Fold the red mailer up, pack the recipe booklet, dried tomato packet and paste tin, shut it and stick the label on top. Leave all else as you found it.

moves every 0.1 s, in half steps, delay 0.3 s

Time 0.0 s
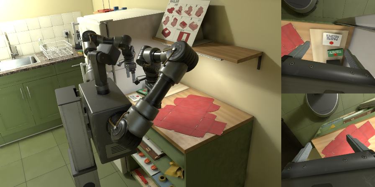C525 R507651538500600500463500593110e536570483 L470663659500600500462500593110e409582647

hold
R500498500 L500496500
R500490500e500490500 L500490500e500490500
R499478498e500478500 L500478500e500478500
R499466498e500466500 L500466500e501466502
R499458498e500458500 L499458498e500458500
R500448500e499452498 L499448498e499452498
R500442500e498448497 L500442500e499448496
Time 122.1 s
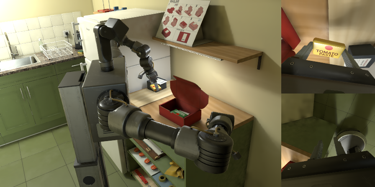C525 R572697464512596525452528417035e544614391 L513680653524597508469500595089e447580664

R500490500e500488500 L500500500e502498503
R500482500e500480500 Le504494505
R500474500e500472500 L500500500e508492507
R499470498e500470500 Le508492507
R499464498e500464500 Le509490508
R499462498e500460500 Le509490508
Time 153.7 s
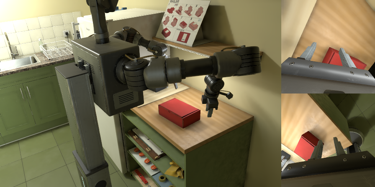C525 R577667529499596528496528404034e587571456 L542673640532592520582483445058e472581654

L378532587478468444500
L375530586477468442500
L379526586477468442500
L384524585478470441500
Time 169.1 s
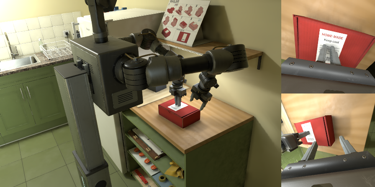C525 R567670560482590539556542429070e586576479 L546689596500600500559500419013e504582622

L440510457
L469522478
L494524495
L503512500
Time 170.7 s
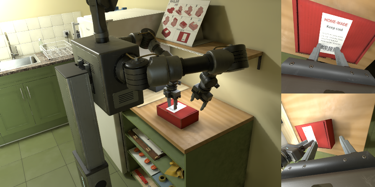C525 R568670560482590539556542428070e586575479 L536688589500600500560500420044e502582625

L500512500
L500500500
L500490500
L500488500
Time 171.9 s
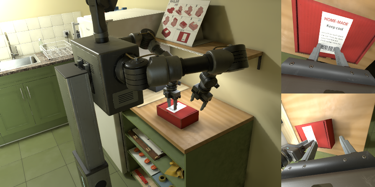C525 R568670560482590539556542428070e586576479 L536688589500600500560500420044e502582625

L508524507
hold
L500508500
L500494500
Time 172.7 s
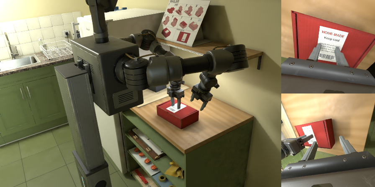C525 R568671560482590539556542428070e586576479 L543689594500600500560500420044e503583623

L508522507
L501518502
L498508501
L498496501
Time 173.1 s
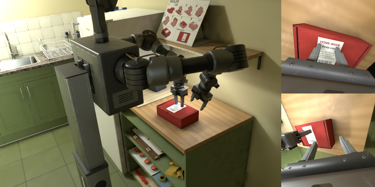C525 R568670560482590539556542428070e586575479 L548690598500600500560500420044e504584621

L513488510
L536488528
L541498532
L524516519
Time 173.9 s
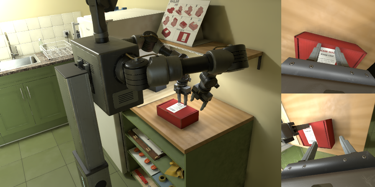C525 R568670560482590539556542428070e586575479 L554689602500600499560500420044e506585619

L496470508500500500503e495466514
L486434515e484446535
L465416536500500500512
L439428558
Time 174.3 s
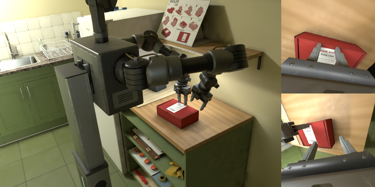C525 R569671560482590539556542428070e586576479 L554687603500600500560500420044e506583619

L420446577500500500509
L418456584
L424460579500500500505
L438466564
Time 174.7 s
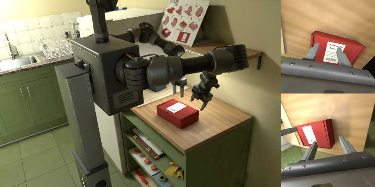C525 R568670560482590539556542429070e586576479 L545675612500600500560500420065e497571632

L457476542
L478486521
L494496505
hold
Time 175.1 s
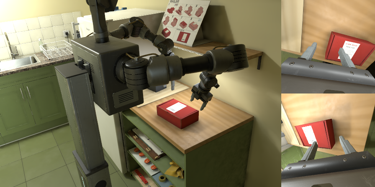C525 R568670560482590539556542428070e586576479 L532668625501600500560500420070e484565644

hold
hold
hold
hold
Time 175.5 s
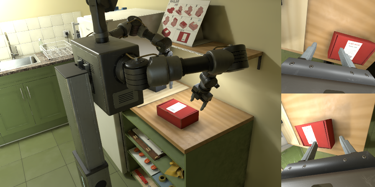C525 R568670560482590539556542428070e586576479 L532667626500600500560500420070e483564645

R498498501 L499498498
R498500501 L499498498
hold
hold
hold
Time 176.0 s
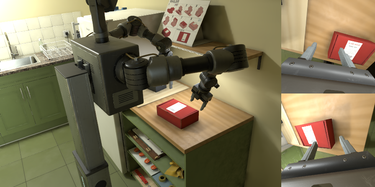C525 R568670560482590539556542428070e586575479 L531667626500600500560500420070e483564645

L500514453500500500491
L499528406500500500482e540518467
L498540371e559524448
L501538372501500502476e559530446
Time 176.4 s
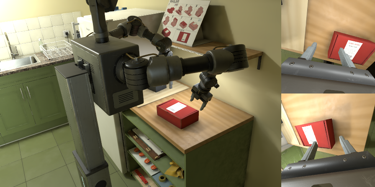C525 R568670560482590539556542428070e586576479 L531668624500600500560500420070e484565644

L504546375e562542439
L506552388e558550437
L507560412e548554441
R498500501 L509558436e534552452
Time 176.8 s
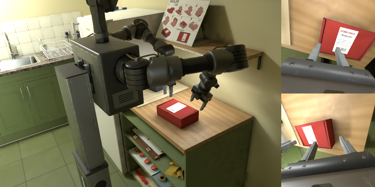C525 R568670560482590539556542428070e586576479 L532675600500600500560501420046e495571634

L509546466499498498500e520538470
L505536486e508526487
L500526500e502518496
L498522501e498522501
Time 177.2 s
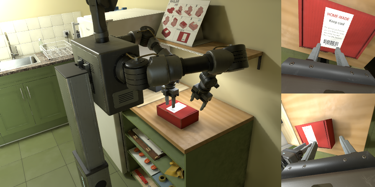C525 R568670560482590539556542428070e586575480 L533686586499600500560501420046e503580624

L498512501e498512501
L500506500
L500496500
L500486500
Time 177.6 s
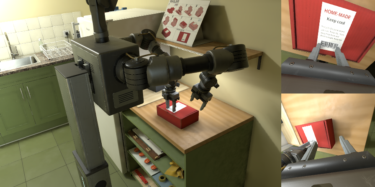C525 R568670560482590539556542428070e586576479 L533690586500600500560500420046e503583624

L498472501
L496458505500500500523
L492436529
L486420555500500500531
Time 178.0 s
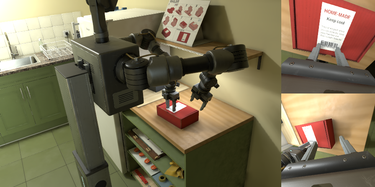C525 R568670560482590539556542428070e586576479 L533688586500600500560500420046e503582624

L486426588
L489446606498500501510
L490460617e442460559
L492464616500500500504e446462548
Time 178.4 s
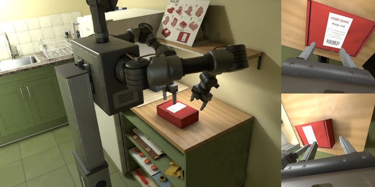C525 R568670560482590539556542428070e586576479 L531673598500600500560500420084e497571632

L494470602
L496476581
L498484547
L497494520501500502500
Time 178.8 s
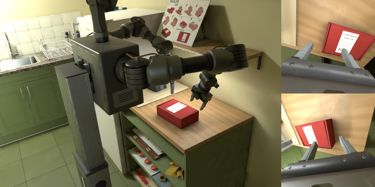C525 R568670560482590539556542428070e586576479 L530668617500600500560500420090e486564643

hold
L502500499
hold
hold
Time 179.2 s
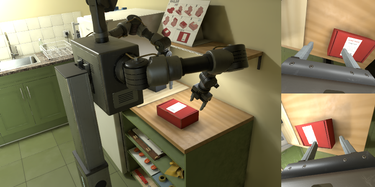C525 R568670560482590539556542428070e586575479 L529666623500600500560500420090e483563645

hold
hold
hold
hold
hold
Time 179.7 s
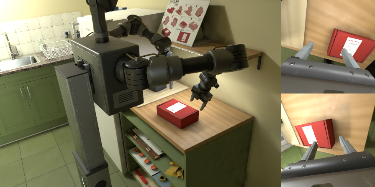C525 R568670560482590539556542428070e586576479 L530666623500600500560500420090e483563645

hold
hold
hold
hold
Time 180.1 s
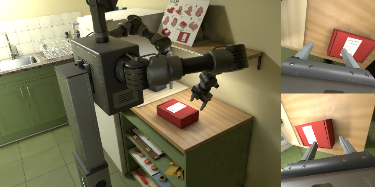C525 R568670560482590539556542428070e586576479 L530666623500600500560500420090e483563645

hold
hold
hold
hold
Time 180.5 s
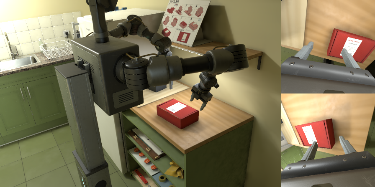C525 R568670560482590539556542428070e586576479 L530666623500600500560500420090e483563645

done
